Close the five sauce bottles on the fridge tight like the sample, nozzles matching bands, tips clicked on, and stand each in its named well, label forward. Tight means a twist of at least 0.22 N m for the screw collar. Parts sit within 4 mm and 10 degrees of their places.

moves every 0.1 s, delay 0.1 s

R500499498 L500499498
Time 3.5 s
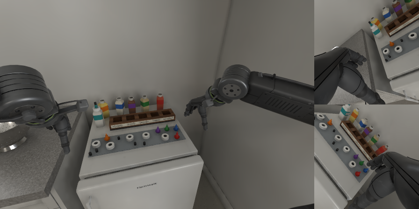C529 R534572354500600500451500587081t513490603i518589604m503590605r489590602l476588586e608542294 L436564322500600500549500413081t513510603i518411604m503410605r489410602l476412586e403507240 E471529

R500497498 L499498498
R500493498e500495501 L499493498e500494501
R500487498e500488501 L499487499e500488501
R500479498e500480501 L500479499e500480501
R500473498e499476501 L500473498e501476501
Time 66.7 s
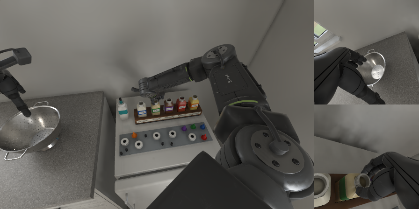C547 R496637386500600500546500589024t513520604i520556605m505556605r491535547l482535543e547554344 L417558309500600500567500426081t513510603i518411604m503410605r489410602l476412586e403500222 E458547

hold
hold
R500500499500499500500t501513497i499493499m500494498r500501500
R500500499500498500500t500505499i500498499m500498499
Rt500499500i500501500m500501500r500499500
R500497499t500499500r500499500
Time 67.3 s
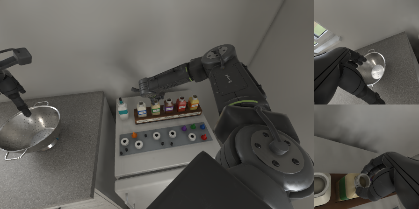C547 R496637386500600500545500589025t513519604i520557605m505556605r492536547l482535543e547554344 L416558309500600500567500426081t513510603i518411604m503410605r489410602l476412586e403500222 E458547

R500488499500499500500t500499500i500502500m500502500
R501479498t500498500i500503500m500503500e505488500
R505477496501497500500t500497500i500504500m500504500e512488498
R511483491500495500500i500504500m500505500r500500501l500500501
R523491484500488500500t500499500l500499503
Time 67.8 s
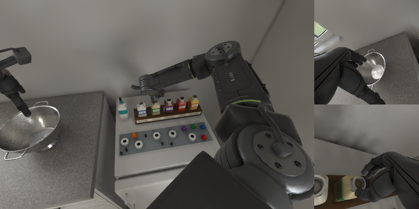C547 R496632386500600500543500590032t513516605i520561605m505560605r492535547l482535543e550550343 L417557309500600500567500426081t513510603i518411604m503410605r489410602l476412586e403500222 E458547

R536500476500482500500r500499505
R546511470500477500500r500499504l501499504
R551521465500474500500l500500503e564513468
R553532464500473500500r500500502e561513464
R553538464500473500500l500500501e554510462
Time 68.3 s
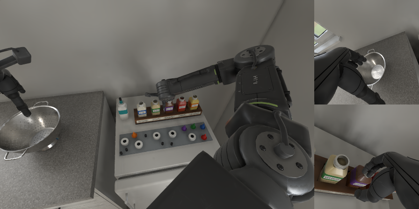C547 R513634375500600500514500599036t513515605i520563605m505564605r492534552l482534548e576553333 L416557309500600500567500426081t513510603i518411604m503410605r489410602l476412586e402500222 E458547

R552541465500473500500m500499500r500500502l500500501
R550540467500475500500r500500502
R540532472499479500500
R529523479499486500500r500500502l501499501
R516512488499492500500r500500501
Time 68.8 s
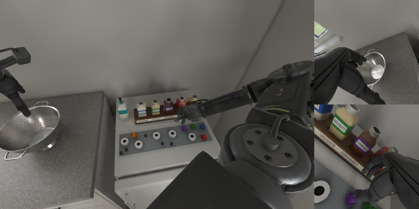C547 R534651362500600500478500598035t513515605i520563605m505563605r492534555l481534549e591554321 L416558309500600500567500426081t513510603i518411604m503410605r489410602l476412586e402500222 E458547

hold
hold
hold
hold
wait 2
R499499500
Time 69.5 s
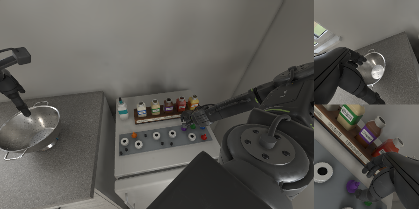C547 R537653361500600499473501596035t513515605i520563605m505563605r492534555l482533550e591554320 L416558309500600500567500426081t513510603i518411604m503410605r489410602l476412586e402500222 E458547

hold
hold
hold
hold
R500505499t500505500i499495500m500495500
R500512499
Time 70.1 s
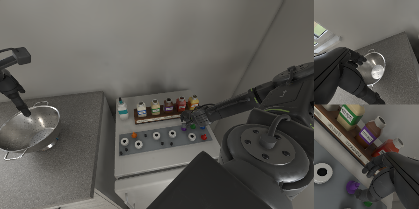C547 R536653361500600500473500596033t513516605i520562605m505561605r492534555l482533550e591554321 L416558309500600500567500426081t513510603i518411604m503410605r489410602l476412586e402500222 E458547

R500519499t500505500i500495500m500494500
R500521499t499504500i500495500m500494500
R500520498t499504500i500495500m500494500
R500515498t500504500i500495500m500494500
R500509498t500505500i500495500m500494500
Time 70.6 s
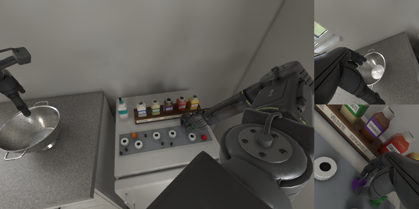C547 R536662361500600499473501596017t512523605i520553605m505552606r492534555l482533550e585557325 L416558309500600500567500426081t513510603i518411604m503410605r489410602l476412586e402500222 E458547

Rt500505500i500495500m500494500
Rt500505500i500495500m500494500
Rt500500499i500495500m500500499
Ri500494500
Rt500507498i499498499m500495498
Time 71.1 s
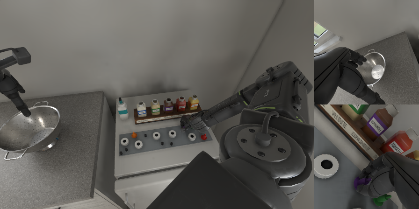C547 R536663361500600500473500596012t513524605i520547606m505549606r492534555l482533550e584557326 L416558309500600500567500426081t513510603i518411604m503410605r489410602l476412586e402500222 E458547

Rt501513497i499498498m500492498r500500498l500500498
R500498499m500494498
R499492500i499497498m499494497r500500497
R497483502m499493497l501500498
R492468510i499496499r500500498
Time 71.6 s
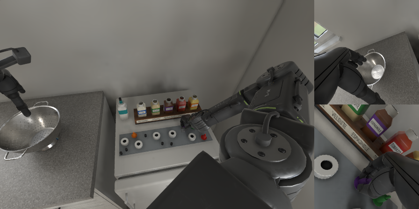C547 R536662361500600499473501596009t513526604i520548605m505548606r492533553l482533548e585557326 L416558309500600500567500426081t513510603i518411604m503410605r489410602l476412586e402500222 E458547

R485454519r500500498l501500498
R478444529
R472439535t500510498r500500498l500500498
R469440539r500500498
R468445540r500501498l500501499
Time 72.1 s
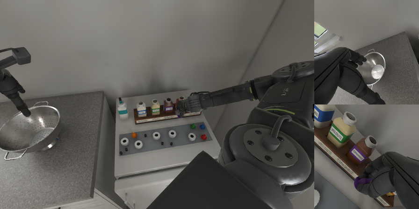C547 R527638374500600500474500596009t513526605i520548605m505548606r492533550l482533545e589553322 L416558309500600500567500426081t513510603i518411604m503410605r489410602l476412586e402500222 E458547

R469458539l500501499
R472472537
R477488529501500500500
R484499520t499510497r499501499l500501499
R491503510t499511496m500492496
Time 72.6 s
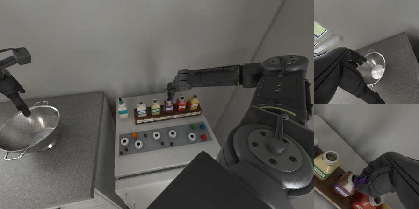C547 R516627388500600499473501596009t513526605i520548605m505548606r492534548l482534543e581553329 L416558309500600500567500426081t513510603i518411604m503410605r489410602l476412586e403500222 E458547

Rt499513496i499495498m500491496
Rt499510497i500496498m500492496r500501499
Ri500497499
hold
hold
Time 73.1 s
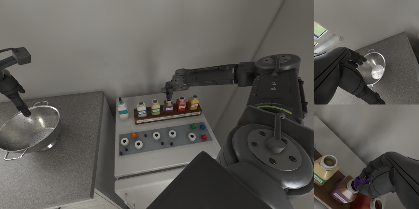C547 R515628390500600500473500596009t513526605i520548605m506548606r491536547l482535543e580553330 L416557309500600500567500426081t513510603i518411604m503410605r489410602l476412586e402500222 E458547

hold
R500501500
R500503500
R500505500
R500507499
R500508499
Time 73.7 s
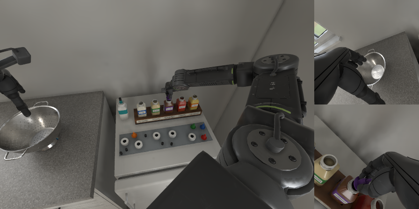C547 R515630390500600500473500596009t513526605i520548605m506548606r491536547l482535543e579553331 L416558309500600500567500426081t513510603i518411604m503410605r489410602l476412586e402500222 E458547

R500508499
R500505499
hold
R500500498
hold
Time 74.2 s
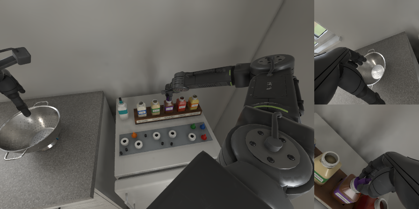C547 R515632390500600500473500596009t513526605i520547605m506548606r491536547l482535543e578554332 L416558309500600500567500426081t513510603i518411604m503410605r489410602l476412586e402500222 E458547

hold
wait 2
R500499499500499500500t500505499i500499500m499496498
R500499499500498500500t500501500i500500501m500499500
Rt500499500i500501500m500501500
R500497499t500499500i500502500m500502500
